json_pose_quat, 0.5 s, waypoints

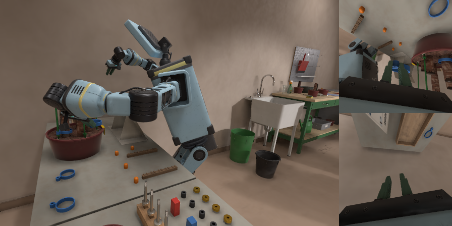R 559 -370 1206, 52 -37 -77, 58 81 0, 24. L 400 390 1029, -23 -67 -71, 94 -33 1, 17. Base. Camera 56 1169 1301, 0 -97 -25, -100 -1 4
{"right": {"position": [0.559, -0.370, 1.206], "rotation": [0.325, 0.287, 0.895, -0.102], "gripper": 0.024}, "left": {"position": [0.400, 0.390, 1.029], "rotation": [0.222, 0.755, 0.534, -0.309], "gripper": 0.017}, "base": [0.000, 0.000, 0.000]}

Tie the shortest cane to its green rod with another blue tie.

{"left": {"position": [0.415, 0.352, 1.126], "rotation": [0.280, 0.634, 0.672, -0.261], "gripper": 0.000}}
